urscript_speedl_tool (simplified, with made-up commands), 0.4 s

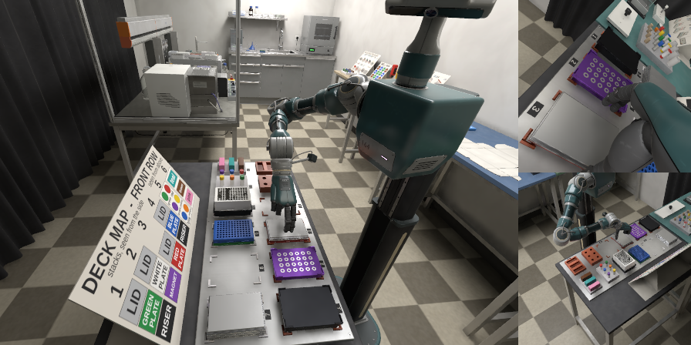R 113 547 580, -1 100 0, 11 0 -99, 90, tips 15 -5 124, 24 100 125, 7 99 126, -10 43 56, -22 41 52. Base. Camera 613, 3 55 84, 100 -5 0

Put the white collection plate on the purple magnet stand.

speedl(in_tool([-0.167, -0.125, -0.075, -0.02, 0.01, 0.00]), a=5)
rq_move(9)
set_thumb([0.000, 0.000, 0.000])
set_index([0.000, 0.000, 0.000])
set_middle([0.000, 0.000, 0.000])
set_ring([0.000, -0.008, 0.016])
set_little([0.002, -0.003, 0.012])
set_base([0.000, 0.000, 0.000])
